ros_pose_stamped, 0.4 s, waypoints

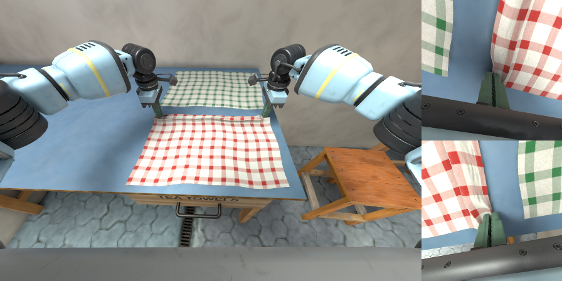R 662 -224 825, 1 1 -100, 100 0 1, 3. L 663 211 825, 0 1 -100, -100 0 0, 2. Base. Head 0 52. Camera 219 0 1209, 62 0 -79, 0 -100 0
right_pose: {position: {x: 0.6615, y: -0.2236, z: 0.8245}, orientation: {x: -0.708, y: -0.706, z: -0.006, w: 0.002}}
right_gripper: {position: 0.0027}
left_pose: {position: {x: 0.6628, y: 0.2112, z: 0.8250}, orientation: {x: -0.707, y: 0.707, z: 0.002, w: 0.003}}
left_gripper: {position: 0.0022}
base: {forward: 0.0000, left: 0.0000, turn_left: 0.000}
head: {pan: -0.001, tilt: 0.902}

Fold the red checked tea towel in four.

right_pose: {position: {x: 0.6338, y: -0.2236, z: 0.8658}, orientation: {x: -0.711, y: -0.703, z: -0.030, w: -0.021}}
right_gripper: {position: 0.0055}
left_pose: {position: {x: 0.6369, y: 0.2146, z: 0.8658}, orientation: {x: -0.707, y: 0.706, z: -0.023, w: 0.031}}
left_gripper: {position: 0.0041}
base: {forward: 0.0001, left: 0.0000, turn_left: 0.000}
head: {pan: -0.003, tilt: 0.900}
